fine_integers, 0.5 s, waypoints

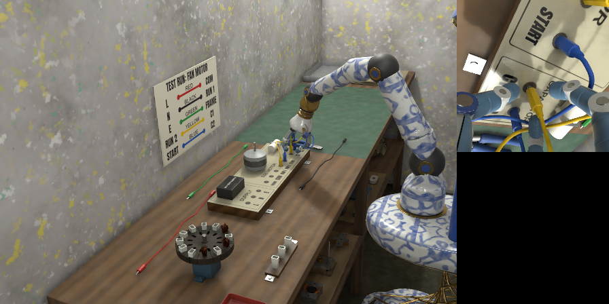R 570 -135 67, 34 -1 -94, 94 0 34, 38, tips 0 -25 147, 24 14 147, -22 18 147. Base. Camera -45 1562 866, 43 -80 -41, -89 -45 -6
56987,-13527,6674,20275,20306,3520,3801,0,-2468,14707,2396,1423,14705,-2244,1753,14657,0,0,0

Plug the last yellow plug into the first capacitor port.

57292,-13708,7018,21534,21325,1514,3927,0,-2471,14705,2210,1413,14768,-2875,1363,14849,-3,-9,-6
